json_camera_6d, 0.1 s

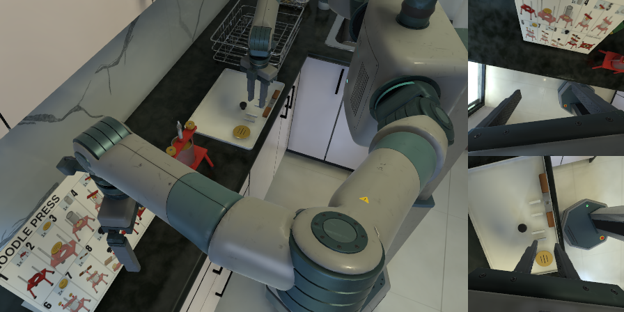R 83 -204 1364, 0 64 77, 73 53 -43, 42. L -184 152 731, 0 64 77, 6 -77 63, 128. Camera 1891, 0 -64 -77
{"right": {"position": [0.083, -0.204, 1.364], "rotation": [0.680, -0.565, 0.468, 0.733, 0.526, -0.431], "gripper": 0.042}, "left": {"position": [-0.184, 0.152, 0.731], "rotation": [-0.998, -0.044, 0.036, 0.057, -0.771, 0.635], "gripper": 0.128}}

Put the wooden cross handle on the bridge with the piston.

{"right": {"position": [0.121, -0.208, 1.418], "rotation": [0.482, -0.675, 0.559, 0.876, 0.372, -0.306], "gripper": 0.042}, "left": {"position": [-0.184, 0.151, 0.731], "rotation": [-0.998, -0.044, 0.036, 0.057, -0.771, 0.635], "gripper": 0.128}}
